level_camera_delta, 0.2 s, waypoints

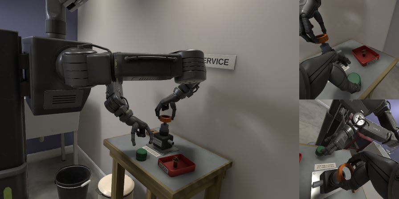R 97 265 871, 0 100 0, -100 0 10, 47, tips 13 8 105, 20 67 105, 6 68 105, -8 36 47, -18 35 43. L 0 347 755, 21 87 -45, -90 0 -43, 62, tips 13 -2 104, 19 -76 105, 5 -77 105, -8 -34 55, -18 -33 50. Camera 421, 2 21 98, 100 -9 0

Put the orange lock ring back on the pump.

R500507500497500500485t502525496i499488498m500487497r500500500l500500500 L500500500t500500500i500500500m500500500r500500499l500500500
